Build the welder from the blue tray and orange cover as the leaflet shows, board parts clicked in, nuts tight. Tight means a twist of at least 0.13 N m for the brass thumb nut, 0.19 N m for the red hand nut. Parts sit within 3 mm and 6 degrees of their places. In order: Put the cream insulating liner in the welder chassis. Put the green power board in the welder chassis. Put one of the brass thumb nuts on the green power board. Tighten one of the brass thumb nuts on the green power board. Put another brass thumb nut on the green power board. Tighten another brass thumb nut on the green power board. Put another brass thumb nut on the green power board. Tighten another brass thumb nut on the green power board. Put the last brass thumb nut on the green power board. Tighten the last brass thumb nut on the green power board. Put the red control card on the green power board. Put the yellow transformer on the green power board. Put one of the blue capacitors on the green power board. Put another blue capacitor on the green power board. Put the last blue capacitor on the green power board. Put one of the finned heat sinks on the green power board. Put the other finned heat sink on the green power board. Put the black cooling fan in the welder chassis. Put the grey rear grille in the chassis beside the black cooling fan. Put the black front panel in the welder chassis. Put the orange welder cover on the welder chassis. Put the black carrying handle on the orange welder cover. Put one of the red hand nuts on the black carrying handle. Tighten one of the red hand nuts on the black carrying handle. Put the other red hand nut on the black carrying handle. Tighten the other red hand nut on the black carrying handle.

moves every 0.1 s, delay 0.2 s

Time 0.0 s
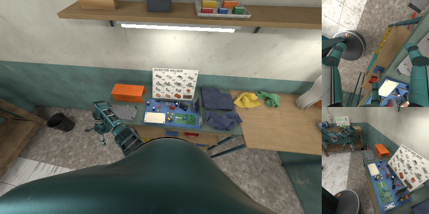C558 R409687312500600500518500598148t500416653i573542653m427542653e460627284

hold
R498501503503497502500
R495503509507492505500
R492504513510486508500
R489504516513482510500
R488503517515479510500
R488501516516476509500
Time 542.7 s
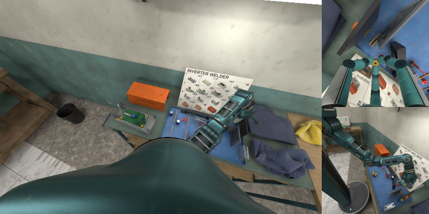C558 R615659328502600499400502505012t500486651i513507651m488507652e550621287

R450489508500498501500t500520489i475485482m525485482
R447497509i475485482
R446499509499498501500i475485482
R447500509499498501500
R447500509
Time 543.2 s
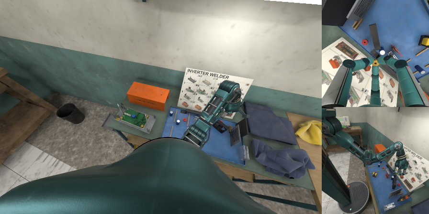C558 R591649332502600500400502502011t500486651i513507651m488507652e539627289

R446500509501499500500t500519489i476485483m524485483
R446499509504498499500
R446499508507498498500
R446500507509498496500
R447500507511498496500
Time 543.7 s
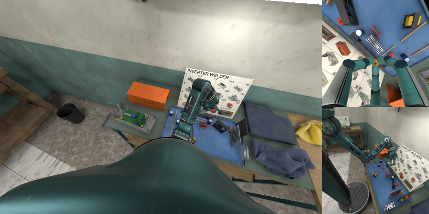C558 R564649336503600503400503499011t500486651i513507651m488507652e523634288

R447499508512498497500
R447499508513498499500
R448500507513498501500
R448500507512497502500
R448499508511497503500
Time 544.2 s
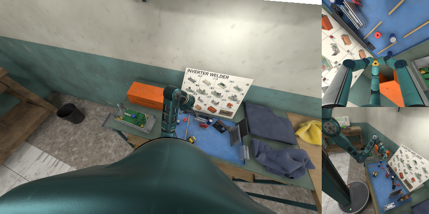C558 R535648341509596525401510497011t500486651i513507651m488507652e506642280

R448499508511497504500
R448500508512497506500t500518489i477485483m524486483
R448500508511496507500t500518490i477486484m523486484
R449499508509496507500t500519489i476485482m525485482
R449499508507496508500i475484482
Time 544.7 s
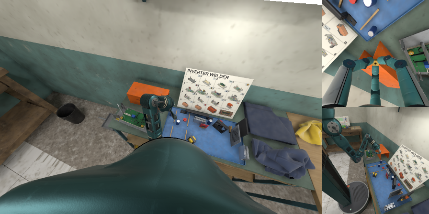C558 R505648345502589546400506494011t500486651i513507651m488507652e496645272

R448499508506496508500
R448499509505496508500
R448499509503495509500t500517490i478486484m523486484
R449499509502495508500t500519489i475485482m525485482
R449499509502496508500
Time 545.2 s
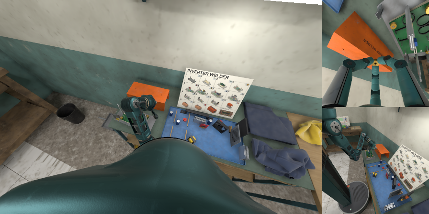C558 R473647350485580558401492486011t500486651i513507651m488507652e488644271

R448500509500496507500i475484481m525485481
R449501508498496505500i475484481
R454509508495496503500i475484482
R461522508491497500500t500520488i475484481
R475527505489498497500
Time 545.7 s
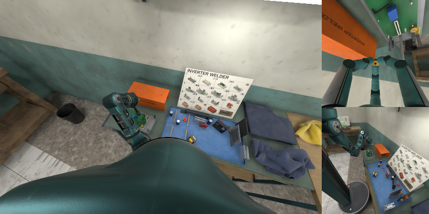C558 R444648355472578556404480479011t500486651i513507651m488507651e478639276

R489526503489499495500
R498524501489500495500
R500522501489500494500i474484481m526485481
R500520501488500493500
R500518501487500493500
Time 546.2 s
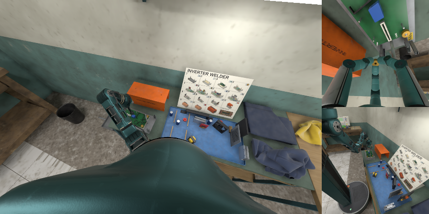C558 R435662356477590538403484481011t500486651i513507651m488507651e470633283

R499514502486500492500i475484482m525485482
R499510502485500491500t500519489i476485482m524486483
R499506502485500491500t500520488i474484481m526485481
R499503502485500492500i474484481
R500501500489500494500i474484481
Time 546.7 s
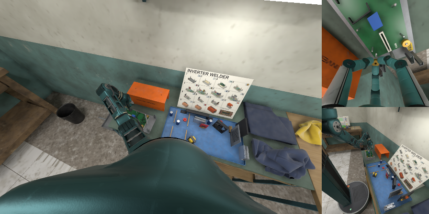C558 R435670356491598516402493484011t500486651i513507651m488507652e463622293

R501500499
Rt500516491i478486485m521487486
Rt500513493i482488488m518489489
Ri482488488
Rt500514493i482488488
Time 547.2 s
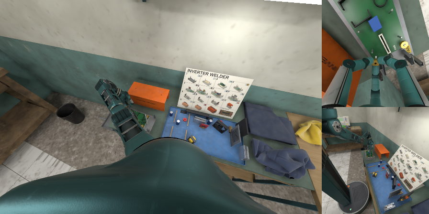C558 R435671356500600501401500485012t500486651i513507651m488507652e458611301

Ri482488488
hold
Ri482489489m518489489
R500501499t500514493i483489489m517490489
R499503499
R499504499
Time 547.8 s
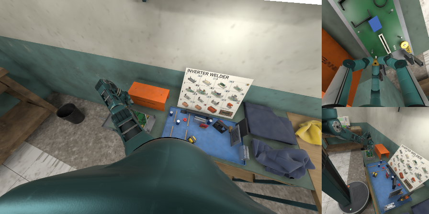C558 R435671356500600501401500485012t500486651i513507651m488507652e458611301

R500504500t500513493i483489489
R500505500i483489489
R500504500i483489489
R500502500500500501500i483489489
Rt500514493i483489489
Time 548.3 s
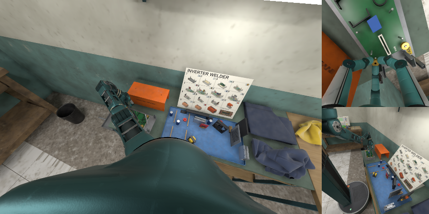C558 R435673356500600501401500485012t500486651i513507651m488507652e458611301

Ri483489489
Ri483489489
Ri483489489
Ri483489490
Ri484489490
Ri484489490m516490490
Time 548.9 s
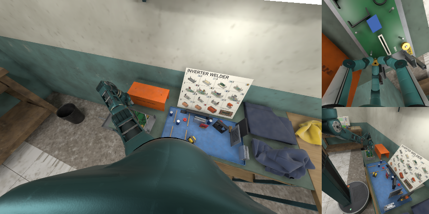C558 R435674356499600501401499485012t500486651i513507651m488507652e459611301

R500500500500500499500t500513493i484489489m516490490
R500501500i484489489m516490490
R500503500i484489489m516490490
R500504500i484488489m516490490
R500505500t500514492i483488489m517489489
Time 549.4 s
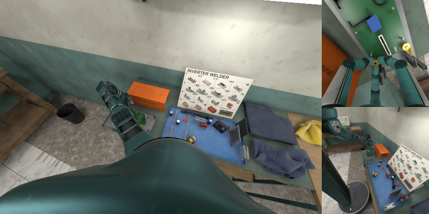C558 R435674356500600501401500485012t500486651i513507651m488507652e458611301

R500505500i483488489m517489489
R500504500i483488489m517489489
R500504500t500516492i480486487m520488487
Rt500520489i476484482m524485483
R500500500t500523486i472482478m528483478
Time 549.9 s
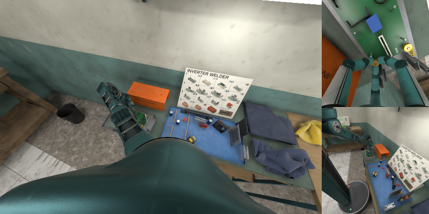C558 R435676356500600501401500485012t500486651i513507651m488507652e458610302

Ri472482478m528483478
Ri472482478m528483478
Ri472482478m527483479
R500501500i472482478m527483479
Ri472482478m527483479
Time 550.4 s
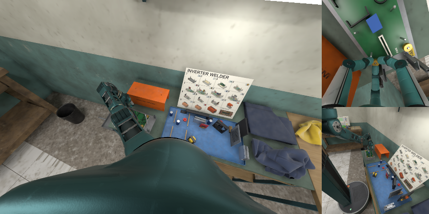C558 R435676356500600501401500485011t500486651i513507651m488507651e458610301

Rt500512494i485490491m515491491
Rt500500501i499500500m501500500
Rt500499500i501500500m499500500
Rt500499500i501501500m499501500
Rt500499499i501501499m499501499
hold
Rt500499499
hold
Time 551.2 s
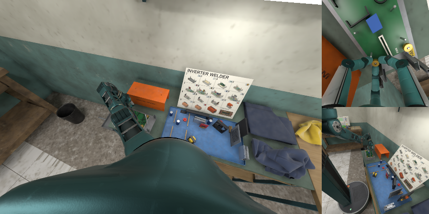C558 R435676356500600501401500485017t500484651i515509651m486508652e458610301

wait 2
R500499500t500501500
R500495500e500495500
R500489500e500488501
R500486500e500485501
R501490500t500499501i501500501m498501501e500489500
R501496500t500498501i501501501
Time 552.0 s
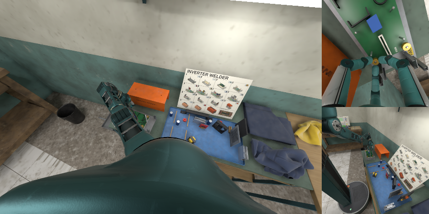C558 R435676356500600501401500485017t500483651i515509651m486508651e458609301

Rt500497501m498501501
Rt500498501i501501501
hold
Rm499501500
R500501500499501504500
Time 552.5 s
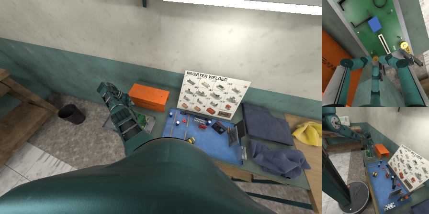C558 R435676356500600501401500485021t500481652i516510652m484509652e458610301

R501504500499503513500
R503505499499504516500
R503503499499502510500
R501500500
hold
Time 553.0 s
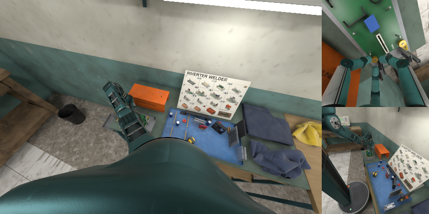C558 R435677356483599499402483489022t500481652i517510653m483510652e464617299

hold
hold
hold
hold
hold
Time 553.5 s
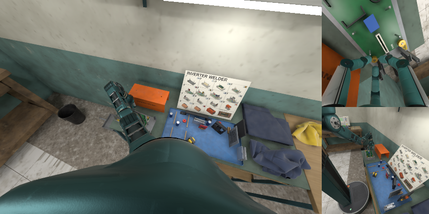C558 R435677356482598499402482489022t500481652i517510653m483510652e465618299

R500504500
R500507500
R501508500
R501507500
hold
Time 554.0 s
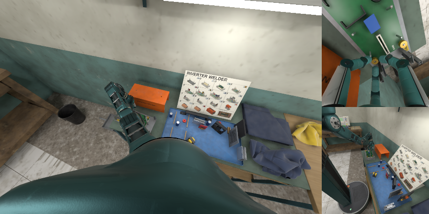C558 R435679356482598499402482489022t500481652i517510653m483510652e465618299

Rt500499500
hold
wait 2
R500500500500493500500t500498501
R500500500500487500500
R500500500500491500500
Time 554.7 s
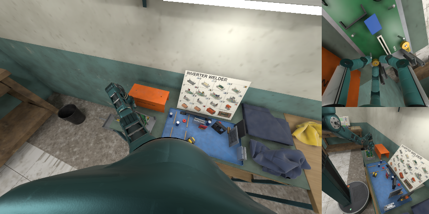C558 R435681356482598499402482489022t500481652i517510653m483510652e465618299

R500500500500497500500
hold
hold
R500500500500501500500t500501501i499499500m501499500
R500500500500505500500t500503499i495497498m504498498
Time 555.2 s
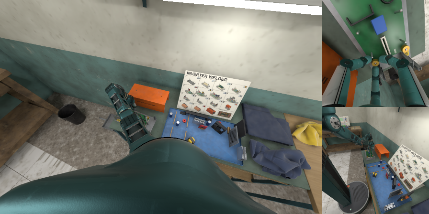C558 R435680356483598497404483476023t500480652i517510653m483510652e465619299

R499501500500518500500t500507497i490494495m509495496
R499501499500528500500t500509496i488493494m511494495
R500500499500520500500t500505498i494496497m507496497
R501499500500504500500t500499500i501500500m501500500
R501499501500484500500t500497501i504502501m497502501
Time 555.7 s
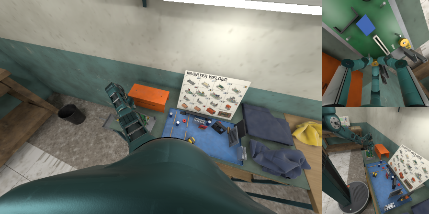C558 R435681355483598502402483504014t500484651i512507651m487508651e465617300

R501499501500471500500t500499501i500500501m499500501
R500500500500479500500t500504499i494496498m505497498
R500500500500496500500t500509496i488493494m511494494
R500500499500516500500t500509495i488493493m512493493
R500500499500529500500t500506497i491495495m509495495
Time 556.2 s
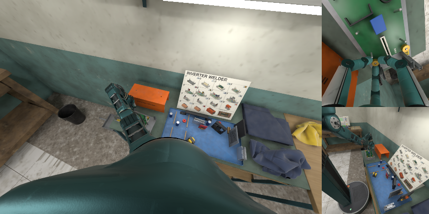C558 R435681356483598497404483478015t500484652i513508652m486508652e465619299

R500500500500521500500t500501500i498499499m503498499
R500499500500504500500t500499501i501501501m499501501
R500499500500484500500t500498501i502501501m498501501
R500500501500471500500t500499500i499500500m501500500
R500500501500479500500t500504498i494497497m507496497
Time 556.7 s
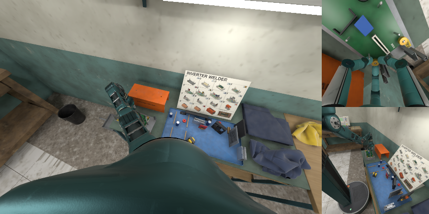C558 R435680356483598501402483501016t500484652i514508652m485508652e464616300

R500500500500496500500t500509496i489494494m511493494
R500500499500516500500
R500500499500529500500t500504498i494497497m505497497
R501500499500521500500t500501500i498499500m501499500
R501500499500504500500t500499500i501501500m499501500
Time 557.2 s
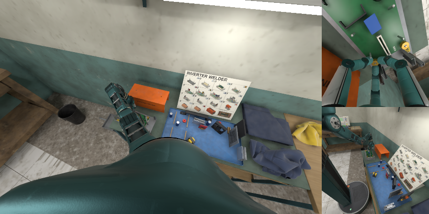C558 R435681356483598499402483488014t500484651i513507651m487507651e465618299

R500500500500484500500t500498500m499501500
R500500501499471500500t500499501i499500500m501500500
R500500500500479500500t500503499i495497498m505497498
R501500500500496500500t500507498i490494496m510495496
R500500499500516500500t500509496i488493494m512493494
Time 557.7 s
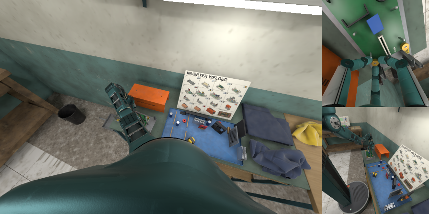C558 R435681356483598497404482480017t500482652i514508652m485508652e465618299

R500500499500529500500t500506498i492495496m509495496
R501500500500521500500t500501499i498499499m502499499
R501499500500504500500t500499500i501501500m499501500
R500500500500484500500t500498500i502501500m498501500
R500500501500471500500t500500501i499499500m501499500
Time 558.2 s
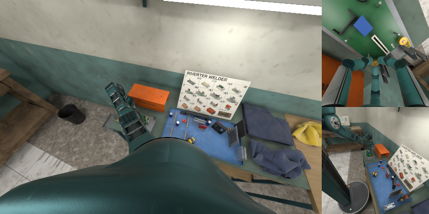C558 R435681355483598502402483506015t500484652i513507652m486508652e465616301

R500499501500479500500t500504499i494496498m507496498
R500500500500496500500t500508497i489493495m512493495
R500500499500517500500t500508496i488493494m511493494
R500500499500529500500t500505498i492495496m508495496
R501500499500520500500t500502500i498499499m502499499
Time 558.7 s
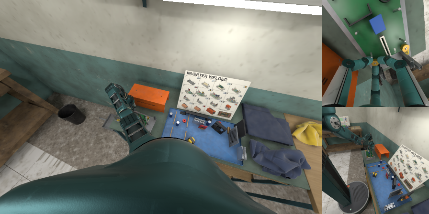C558 R435681356483598498403482483014t500484652i512507652m487508652e465618299

R501500500500503500500t500499500i501501500m499501500
R500500500500484500500t500498500i502501500m498501500
R500500500500472500500t500501500i499499500m501499500
R500500500500480500500t500501500
R500500500500496500500t500505498i493496497m507496497
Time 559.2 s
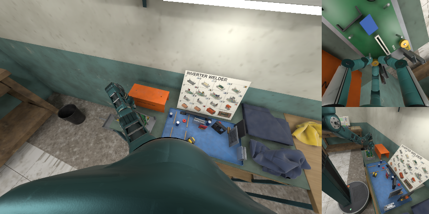C558 R435681355482598499402482489017t500483652i514508652m485509652e465617300

R500500500500516500500t500508496i489494494m511493494
R500500499500529500500t500506498i492496496m508495496
R500500500500521500500t500501500i498499499m502499499
R500499500500503500500t500498501i502501501m499501501
R500500500500483500500t500498500i502501500m498501500
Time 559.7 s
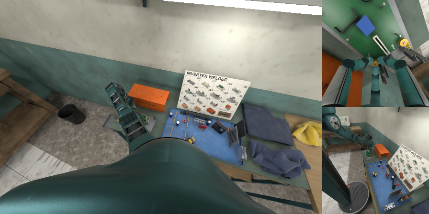C558 R435681355483598502402483504014t500484652i512507652m486508652e465617300

R500500501500471500500t500501500i501500500m501500500
R500500501500480500500
R500500500500497500500t500503499i496498498m505497498
R500500499500516500500t500506497i491495495m510494495
R500500499500529500500t500507496i489494494m511494494
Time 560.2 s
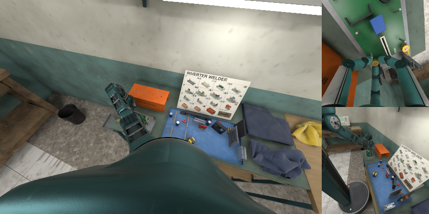C558 R435681356483598497404483478017t500484652i514508652m485508653e465618299

R500500499500522500500i491495496m509495495
Rt500505498i493496497
Ri492495497
R501500500500500500500t500506497i491495495m509495495
Rt500505497i493496496m507496496
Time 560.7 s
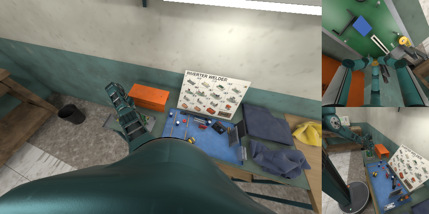C558 R435681355483598502402483507014t500484652i513507652m487508652e464616301

R501500500500499500500t500502499i498499499m503498499
R501500500500496500500t500499500i501500500m499500500
R501500500500482500500t500498500i501501500m499501500
R501500501500471500500t500498500i501501500m499501500
R500499500500479500500
R500500500
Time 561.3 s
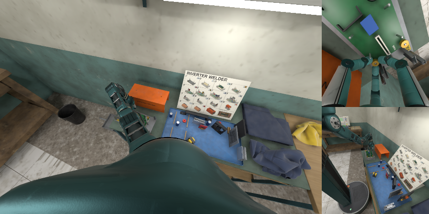C558 R435681356482598500402482495017t500483651i514508652m485508652e465617300

R500500500
Rm500500499
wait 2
Rt500500501
R500500500500504500500t500501500i496498499m504498499
R499500500500518500500t500505498i491495496m509495496
R500500499500529500500t500507497i489494495m511494495
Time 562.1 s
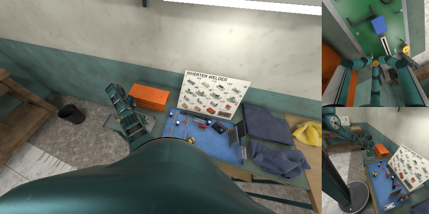C558 R435681356483598497404482477019t500482651i515508652m484509652e465619299

R501500500500520500500t500504498i494496497m507496497
R501499500500503500500t500499500i500500499m501499499
R501499500500484500500t500497501i504502501m497502501
R501500501500471500500t500499501i499500500m500500501
R500500500500479500500t500504499i493496497m506496497
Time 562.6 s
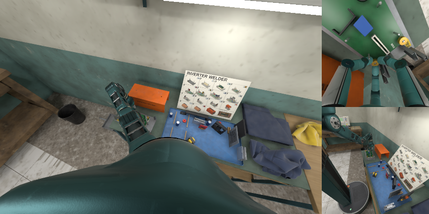C558 R435681355482598502402482504015t500484651i513507652m486508651e465616300

R500500500500497500500t500509496i487493494m512493494
R500500500500517500500t500509496i487492493m513492493
R500499499500529500500t500504498i492495496m508495496
R500499499500520500500t500501500i498499499m502499499
R500499500500503500500t500499500i501500500m499501500
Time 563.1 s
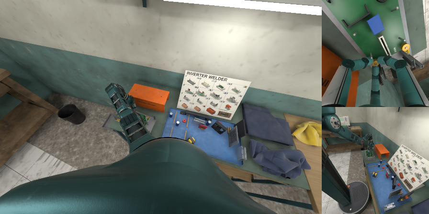C558 R435681356482598499402482489013t500485651i512507651m487508651e465618300

R500499501500484500500t500498500i501501500m498501500
R500500501500471500500t500499501i499499500m501500500
R500500500500479500500t500503499i494496497m506497497
R501500500500497500500t500508497i489494494m511494495
R500500499500517500500i489493494m511494495
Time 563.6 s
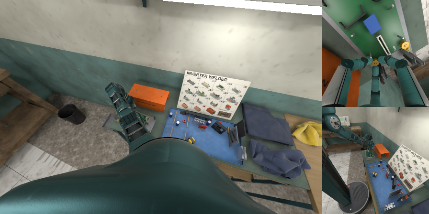C558 R435680356482598499402482489017t500483651i514508652m485509652e465618299

R500500499500529500500t500504498i494496497m506496497
R501500500500520500500t500501499i498499499m502499499
R501500500500503500500t500499500i501501500m499501500
R501500500500484500500t500498500i502501500m498501500
R500500501500471500500t500499501i499500500m501500500
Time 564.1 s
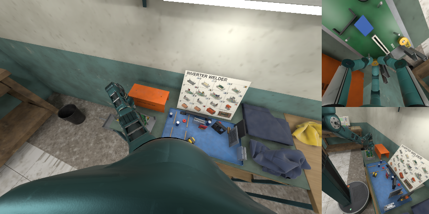C558 R435681355482598502402482504014t500484651i512507651m487508651e465616301

R500500501500479500500t500503499i495497498m505497498
R500500500500497500500t500506498i490494496m509495496
R500500499500517500500i490494495m509495495
R500500499500529500500t500504499i493496497m506496497
R501500499500520500500t500501499i499499499m502499499
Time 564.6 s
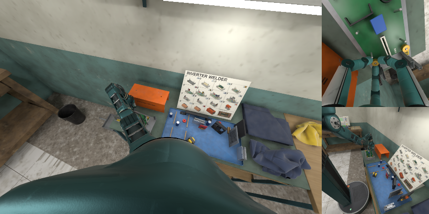C558 R435681356483598497404482478015t500484651i513508652m486508652e465618299

R501499500500503500500t500499500i501501500m499501500
R500500500500484500500t500498500i502501500
R500500501500471500500t500499501i499499500
R500499500500479500500t500503499i494497498m505497498
R501500500500497500500t500507497i490494495m509495496
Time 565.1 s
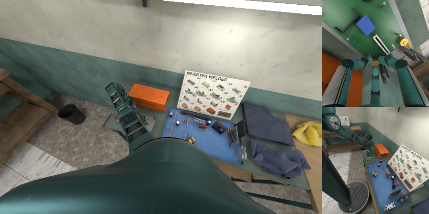C558 R435681355482598501402482501016t500483651i514508652m485508652e465617300

R500500500500517500500m509495496
R500500499500529500500t500504498i493496496m506496497
R501500500500520500500t500501500i498499499m502499499
R501499500500503500500t500499500i501501500m499501500
R500499500500484500500t500498500i501501500m498501500
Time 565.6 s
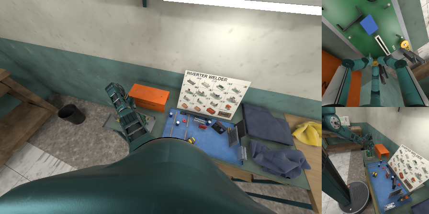C558 R435681355482598501402482500014t500484651i512507651m486508651e465617300

R500500501500472500500t500499501i499500500m500500501
R500500501500480500500t500503499i495497498m505497498
R501500500500496500500t500507498i491495496m509495496
R500500499500516500500t500507497i490494495m509495495
R500500499500529500500t500504498i494496497m506497497
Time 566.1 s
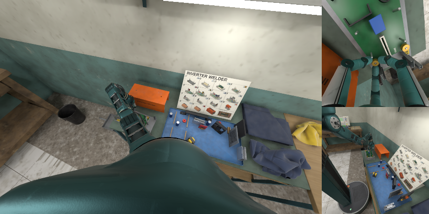C558 R435681356482598497404482480017t500483652i514508652m485509652e465618299

R501500500500521500500t500501499i498499499m502499499
R501499500500503500500t500499500i501501500m499500500
R500500500500483500500t500498500i501501500m499501500
R500500501500471500500t500498501i499500500
R500499501500480500500t500502499i495497498m505497498
